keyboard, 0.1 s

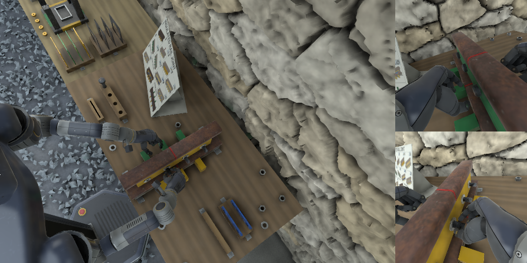R -50 1192 318, -40 71 59, 83 0 56, 8, tips 15 31 124, 15 64 125, 7 43 72, -10 41 65, -21 39 58. L -117 1187 421, 33 90 -30, -82 11 -55, 23, tips 15 -20 124, 15 -73 125, 6 -44 74, -10 -40 66, -22 -39 59. Base. Camera 1286, 6 91 40, 100 -7 0

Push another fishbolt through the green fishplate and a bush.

R> a12 r5 s9 k1 j2 z2 thumb 0 -1 0 middle 0 0 1 ring 0 0 1 L> a13 w16 i4 j3 x8 thumb 0 -3 -1 index 0 3 -1 middle 0 0 -1
